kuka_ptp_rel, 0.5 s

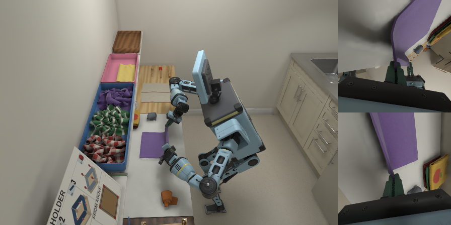R joints 119 35 -92 137 52 -96 12, 445 -114 84, 54 -1 -84, 84 -3 54, 3. L joints 85 58 -63 118 111 -50 74, 444 111 74, -1 -84 -54, 56 -45 70, 4. Torso joints 315. Base. Camera 524 1316 1348, -5 -78 -62, -100 5 2

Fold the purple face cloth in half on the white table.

R: PTP_REL {A1 -3.09, A2 -1.03, A3 -3.45, A4 3.34, A5 -2.08, A6 -1.05, A7 4.76}
R: GRIP(4.6)
L: PTP_REL {A1 -0.61, A2 1.24, A3 -2.99, A4 5.65, A5 -10.07, A6 -0.06, A7 -2.95}
L: GRIP(4.6)
